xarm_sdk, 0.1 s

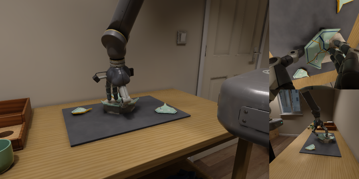R 613 20 59, 17 -18 -97, 93 -30 22, 82, tips 0 -41 159, 30 73 178, 0 64 179, -30 73 178. Base. Camera 58 429 299, 72 -64 -25, -67 -75 0
arm.set_servo_cartesian([613.2, 20.3, 59.5, 167.4, 6.5, 70.8])
arm.set_gripper_position(457)
arm.move_thumb(0.0, -41.3, 159.4)
arm.move_index(30.3, 72.8, 178.0)
arm.move_middle(0.0, 63.9, 178.5)
arm.move_ring(-30.3, 73.0, 178.1)
base.move(0.0, 0.0, 0.0)

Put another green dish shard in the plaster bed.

arm.set_servo_cartesian([611.7, 20.9, 65.3, 167.5, 6.5, 70.8])
arm.move_thumb(0.0, -40.9, 159.6)
arm.move_index(30.3, 73.1, 178.1)
arm.move_middle(0.0, 64.0, 178.5)
arm.move_ring(-30.3, 73.5, 178.2)
base.move(0.2, 0.0, 0.0)
